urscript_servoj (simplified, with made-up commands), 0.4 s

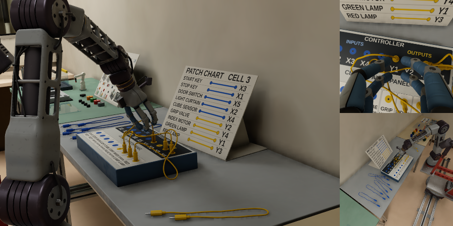R joints -45 10 109 -20 41 136, 751 350 127, 41 9 -91, 20 -98 -1, 18, tips 18 -17 147, 18 17 146, -18 16 146, -18 -16 146. Torso joints 195. Base. Camera 203 -1000 510, 42 88 -23, 90 -44 -6
servoj([-0.7823, 0.1825, 1.9039, -0.3482, 0.7110, 2.3809])
rq_move(218)
set_thumb([0.018, -0.017, 0.147])
set_index([0.018, 0.017, 0.146])
set_middle([-0.018, 0.016, 0.146])
set_ring([-0.018, -0.016, 0.146])
set_torso([0.195])
set_base([0.000, 0.000, 0.0000])

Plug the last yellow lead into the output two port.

servoj([-0.6282, 0.0823, 1.8315, -0.0222, 1.0457, 2.1289])
rq_move(219)
set_thumb([0.018, -0.017, 0.146])
set_middle([-0.018, 0.017, 0.146])
set_ring([-0.018, -0.017, 0.146])
